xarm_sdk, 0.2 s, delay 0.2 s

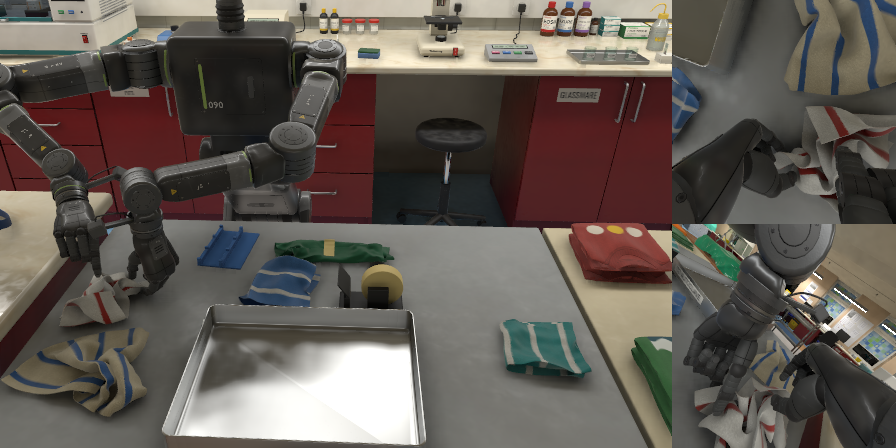R 520 -197 892, 36 19 -91, 81 43 40, 12, tips 15 28 125, 15 66 126, 6 44 74, -10 40 66, -22 39 60. L 473 -142 826, -34 -55 -77, -41 -65 64, 12, tips 14 -28 125, 15 -66 126, 6 -43 74, -10 -40 66, -21 -39 60. Base. Camera 1402 302 1520, -86 -4 -51, -4 100 0
right.set_servo_cartesian([519.7, -197.2, 892.2, 156.1, 0.0, 117.8])
right.set_gripper_position(107)
right.move_thumb(15.2, 27.7, 124.6)
right.move_index(15.5, 66.1, 125.7)
right.move_middle(6.3, 43.6, 74.2)
right.move_ring(-9.9, 40.1, 66.1)
right.move_little(-21.5, 39.1, 59.6)
left.set_servo_cartesian([472.9, -142.4, 826.4, 140.2, -0.1, -31.8])
left.set_gripper_position(108)
left.move_thumb(14.5, -27.5, 124.9)
left.move_index(15.1, -66.1, 125.7)
left.move_middle(6.4, -43.4, 74.1)
left.move_ring(-9.6, -40.0, 65.9)
left.move_little(-21.2, -38.9, 59.6)
base.move(0.0, 0.0, 0.0)

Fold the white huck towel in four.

right.set_servo_cartesian([526.9, -191.1, 878.9, 156.1, 0.0, 117.9])
right.set_gripper_position(110)
right.move_thumb(15.3, 27.4, 124.7)
right.move_index(15.4, 66.2, 125.8)
right.move_middle(6.2, 43.7, 74.4)
right.move_ring(-9.9, 40.2, 66.2)
right.move_little(-21.3, 39.2, 59.7)
left.set_servo_cartesian([469.3, -138.1, 827.1, 140.2, -0.1, -31.8])
left.set_gripper_position(73)
left.move_thumb(14.6, -30.5, 124.9)
left.move_index(15.2, -63.5, 125.7)
left.move_middle(6.4, -43.4, 74.2)
left.move_ring(-9.6, -40.0, 66.0)
left.move_little(-21.2, -38.7, 60.0)
base.move(-0.2, -0.1, 0.0)
